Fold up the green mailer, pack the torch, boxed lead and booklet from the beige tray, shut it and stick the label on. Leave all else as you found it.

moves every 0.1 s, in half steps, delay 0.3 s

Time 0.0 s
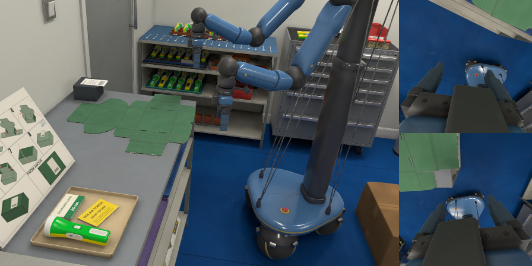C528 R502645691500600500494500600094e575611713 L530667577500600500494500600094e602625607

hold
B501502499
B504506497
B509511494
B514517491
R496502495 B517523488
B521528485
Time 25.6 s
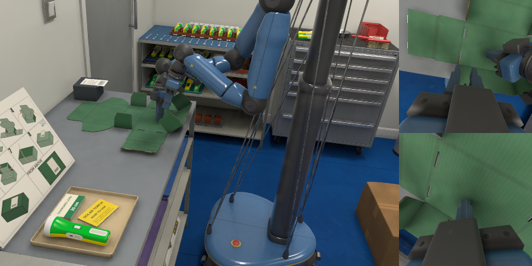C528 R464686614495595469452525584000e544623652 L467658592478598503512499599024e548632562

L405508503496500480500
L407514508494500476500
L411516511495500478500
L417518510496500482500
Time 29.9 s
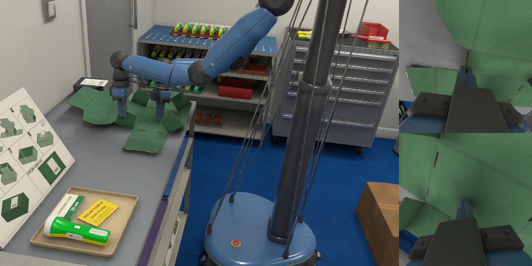C528 R465686614496595469452526584000e544623652 L430671593500600500514500599003e505614572

L561518490503504527500
L554526494502504525500
L543530494501502522500
L531530495500502515500
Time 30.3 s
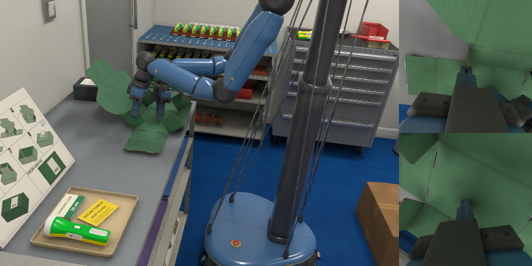C528 R465686614496595469452526584000e544623652 L443669591477597504514499599003e528627567

L521526497500502509500
L513520499500500504500
hold
hold
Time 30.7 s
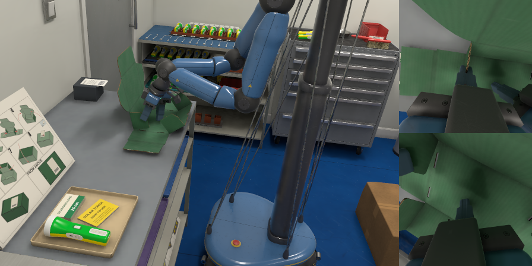C528 R465686614496595469452526584000e544623652 L451673590460592506515500599003e547632561

hold
R498474516502500499516
R498432529
R501414537506490504500
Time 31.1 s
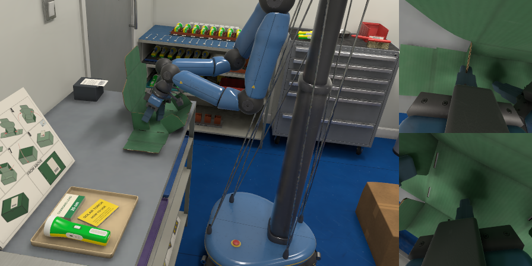C528 R465686614496595469452526584000e544623652 L452674590458590506515500599002e551633560

R513424540514480507500
R519444538517474508500
R522464534518470507500 L500512500
R523474533520470506500 L506516499
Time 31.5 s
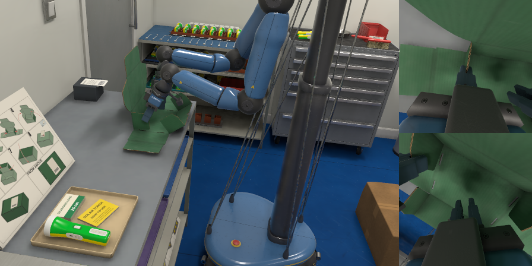C528 R466670621495596474445520581016e546624654 L452674590458591506515500599002e551633560

R523478532519470509500 L511522500
R522480530519470509500 L508520499
R522480530519470509500
R522482530517470510500 L502512499
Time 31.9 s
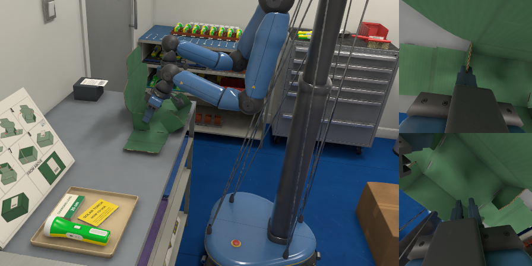C528 R471663628493599486427505568016e550626654 L453675589458590506515500599003e552633560

R521484528517470510500
R523488527516470511500
R525492526515470513500
R524496524514470516500
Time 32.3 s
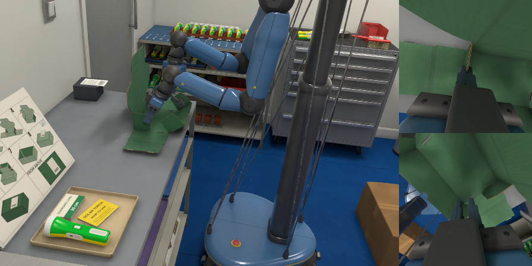C528 R476659635487599498413490549016e556628655 L453675589458590506515500599002e553633560

R523500523514470516500
R525504522512470517500
R524506520509472516500
R514518511504484509500
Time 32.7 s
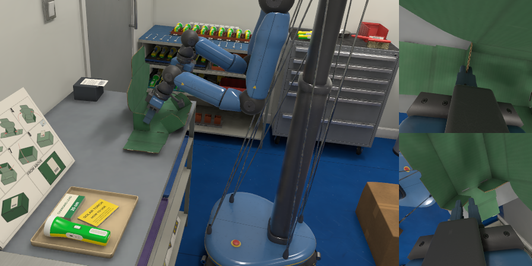C528 R481657640477597503407477528016e564631657 L453675589458590506515500599002e553633560

R502530504
R496528502
R494518501501500497500
R483508501499500494500
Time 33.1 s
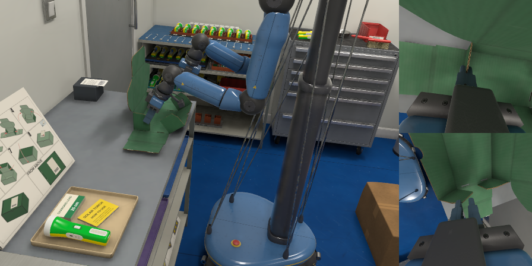C528 R485660643468595503406467512016e576633660 L453675589458590506515500599002e553633560

R470506502498500486500
R458510503497500479500
R450514505497500477500
R448520506498502475500
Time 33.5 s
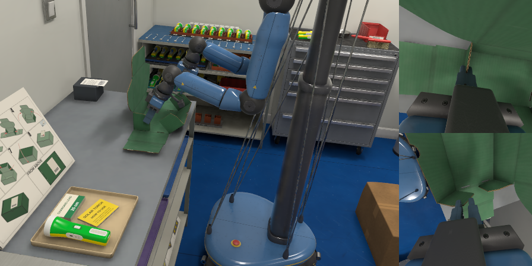C528 R482663644473596503405472512016e571632660 L453675589458590506515500599002e553633560

R450526505498502475500
R455532502497500477500
R464532503497500479500
R479524503499500487500
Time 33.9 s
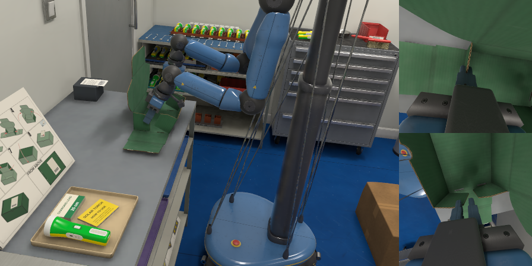C528 R471666645490600501401490513015e552627657 L453675589458590506515500599002e553633560

R496516500
R500512500
hold
R500512500
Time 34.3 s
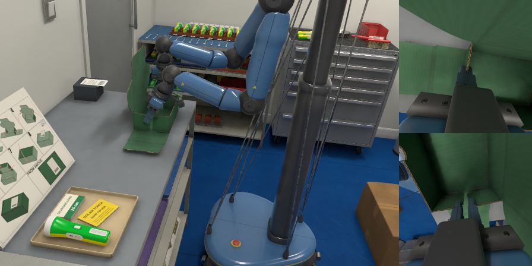C528 R465669645500600500401500512015e543623656 L453675589458590506515500599002e553633560

hold
L498502501500500500500
hold
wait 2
L496502502500500500532
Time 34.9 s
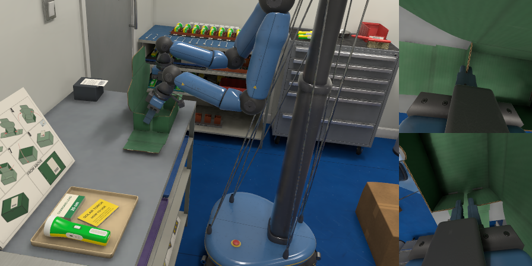C528 R465669645499600500401499512015e543624657 L454675589458590506515500599002e553633560

hold
hold
hold
hold
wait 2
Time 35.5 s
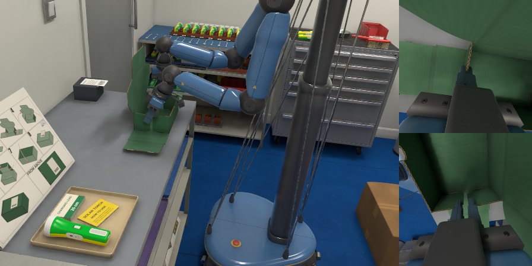C528 R465669645499600500401499512015e543624657 L453675589458591506515500599004e553633560

L505506498498500486500
L514512496496498471500
L514508498494498467500
L515506500494498467500
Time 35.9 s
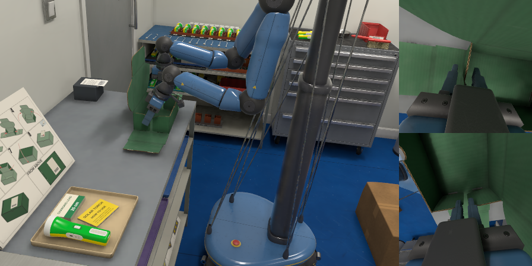C528 R465669645499600500401499512015e544624657 L453676590458590506515500599034e553633560

L513516499496498471500
L508528499497498479500
L504522500499498487500
L500508500
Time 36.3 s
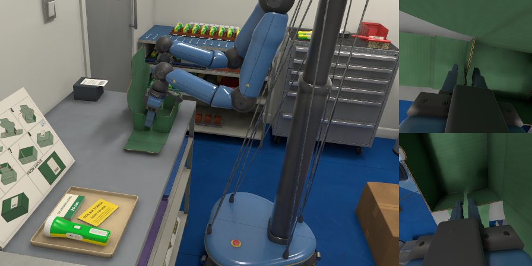C528 R465669645499600500401499512015e544624657 L457678589482598502513500599034e542631563

hold
hold
L498502501500500500466
hold
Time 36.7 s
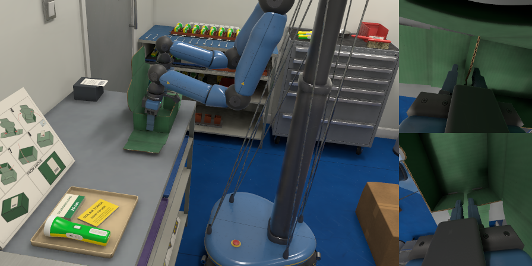C528 R465669645499600500401499512015e544624657 L458681589490599502512500599034e540631564

hold
hold
hold
hold
R503510501
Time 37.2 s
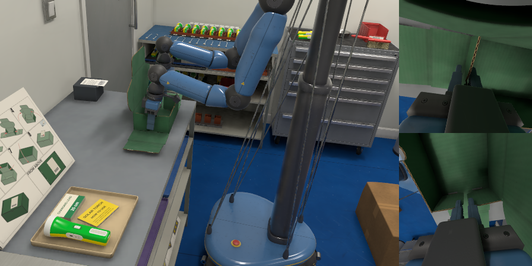C528 R465669645499600500401499512015e544624657 L458681589490599502512500599012e540631564

R505492517499506498500
R511468541499514498500
R512464558498524501500
R514484566499532503500
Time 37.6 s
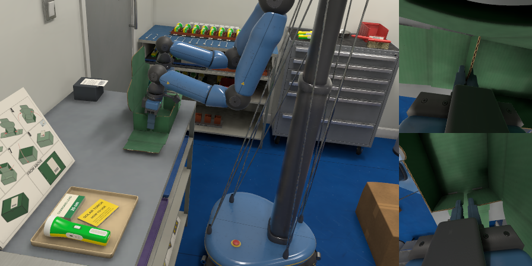C528 R466669645499600500401499513015e544624657 L458681589490599501512500599007e540631564

R511500561499534503500
R507502551500534500500
R506504543499536498500 L500504500
R506506539499536498500 L500508500
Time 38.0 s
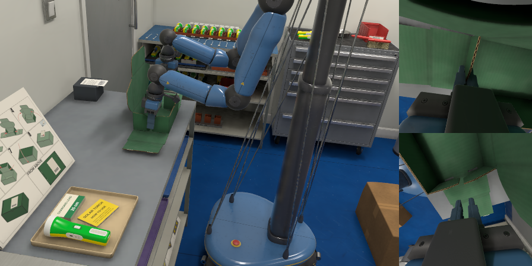C528 R468664660498600499406498535016e547625662 L458681589489599501512500599007e540631564

R505506535501534497500 L500510500
R502506534501534497500
R503506536499536498500
R502506534499536498500
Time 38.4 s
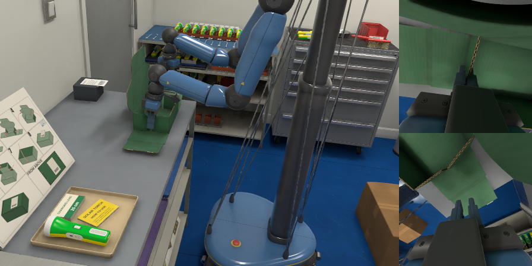C528 R470665668499600499418500557016e548626664 L458681589489599501512500599007e540631564

R502506534499534498500
R502506534500534500500
R505506535500534500500
R505506535499534498500
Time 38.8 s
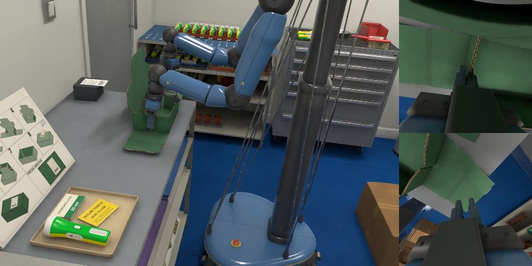C528 R471666677500600498439501579016e548626667 L458681589489599502512500599007e540631564

R502506534499536498500
R502506534500536500500
R502506534502534499500
R502506534502534499500
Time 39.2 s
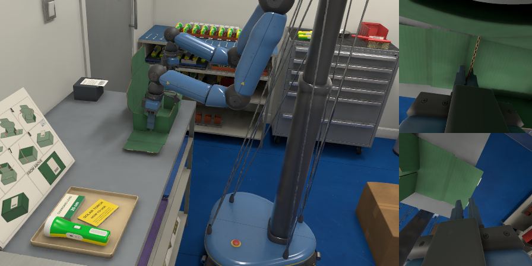C528 R472667685500600498462502593016e548625670 L458681589489599502512500599007e540631564

R502506534500534500500
R503508536500534500500
R502506534499536498500
R503506531499534498500
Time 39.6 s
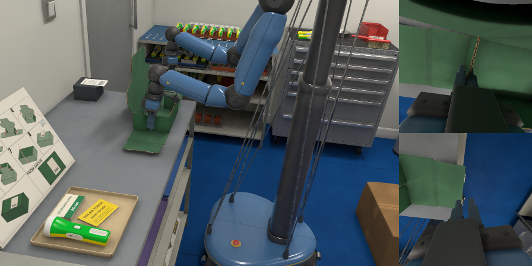C528 R472669691500600498485502599016e548625672 L458681589489599502512500599007e540631564

R501504522500522500500
hold
R498500501
hold
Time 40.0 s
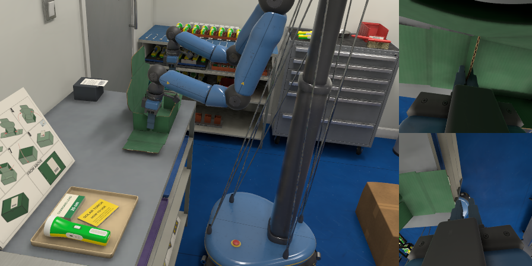C528 R473670699500600498512502599016e548625675 L458681589489599502512500599007e540631564

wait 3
R497500499
hold
hold
R496526502500502500540
R496552502
R498560501
R496556502
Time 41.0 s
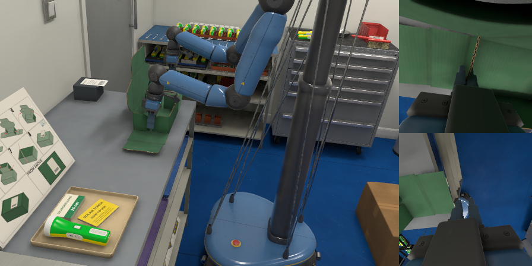C528 R473670699500600498512502599016e548625675 L458681589489599502512500599007e540631564

R498546501
R498534496
R497518488
R496502482498500501500
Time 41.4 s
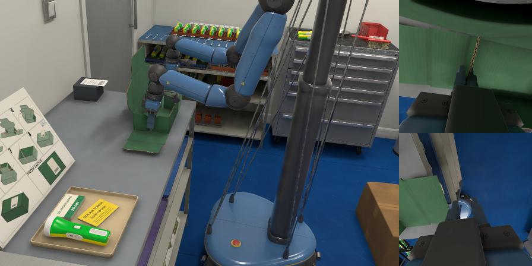C528 R473682699500600498513502599037e548625675 L458681589489599502512500599007e540631564

R497478477487500501500
R495460469475500502500
R491448454475500502500
R491448440481500502500
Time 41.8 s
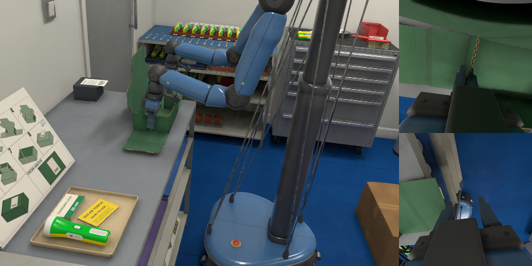C528 R472686697499600496513504599055e548625674 L458681589489599502512500599007e540631564

R490462437488500503500
R490480439 L501508497
R492488442
R493496449
